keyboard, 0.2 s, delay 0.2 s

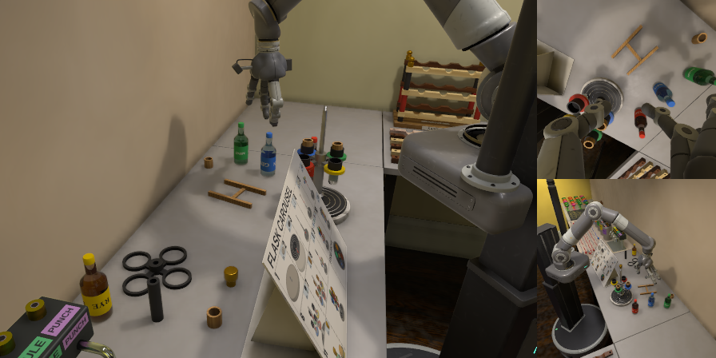R 18 404 1155, 6 100 -6, -28 8 96, 50, tips 0 -38 176, 30 124 157, 0 36 178, -30 125 157. Base. Camera 660, 2 47 88, 100 -3 0

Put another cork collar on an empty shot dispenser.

> a18 f7 w13 i1 q14 j3
